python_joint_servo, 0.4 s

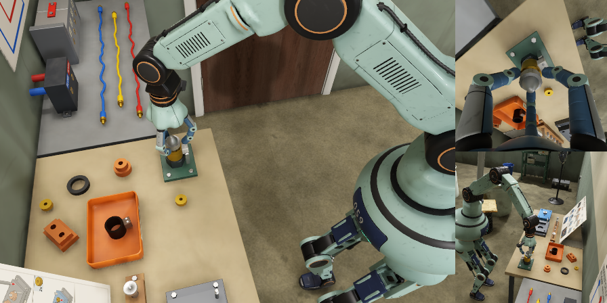R joints 28 39 83 5 51 -150, 495 -272 97, 0 0 -100, -48 87 1, 43, tips 0 -29 146, 26 15 146, -26 15 146. Torso joints 279. Base. Camera 483 319 794, -13 -60 -79, -98 22 0
arm.servo_j([0.491, 0.685, 1.453, 0.083, 0.893, -2.616])
arm.gripper.move(0.043)
arm.move_thumb(0.000, -0.029, 0.146)
arm.move_index(0.026, 0.015, 0.146)
arm.move_middle(-0.026, 0.015, 0.146)
torso.move(0.279)
base.move(0.000, 0.000, 0.000)

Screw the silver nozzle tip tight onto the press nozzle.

arm.servo_j([0.490, 0.685, 1.452, 0.081, 0.893, -2.911])
arm.gripper.move(0.033)
arm.move_thumb(0.000, -0.028, 0.147)
arm.move_index(0.021, 0.012, 0.146)
arm.move_middle(-0.020, 0.012, 0.146)
